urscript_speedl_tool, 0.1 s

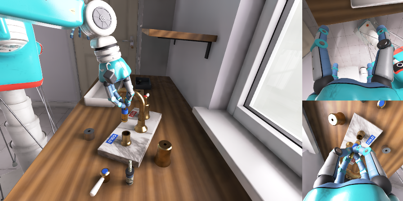R -59 197 379, 29 96 4, -78 21 58, 3, tips 0 -8 123, 10 0 123, 0 9 123, -7 0 123. L -425 81 1017, 0 100 0, 67 0 -74, 126, tips 0 73 123, 73 0 123, 0 -73 123, -73 0 123. Base. Camera 379, 4 44 90, 100 -9 0

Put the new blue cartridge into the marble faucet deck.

speedl(in_tool([0.022, 0.012, 0.053, 0.00, 0.00, 0.00]), a=5) # right
rq_move(255) # right
set_thumb([0.000, 0.000, 0.000]) # right
set_index([0.000, 0.000, 0.000]) # right
set_middle([0.000, 0.000, 0.000]) # right
set_ring([0.000, 0.000, 0.000]) # right
speedl(in_tool([0.000, 0.000, 0.000, 0.00, 0.00, 0.00]), a=5) # left
rq_move(0) # left
set_thumb([0.000, 0.000, 0.000]) # left
set_index([0.000, 0.000, 0.000]) # left
set_middle([0.000, 0.000, 0.000]) # left
set_ring([0.000, 0.000, 0.000]) # left
set_base([0.000, 0.000, 0.00])
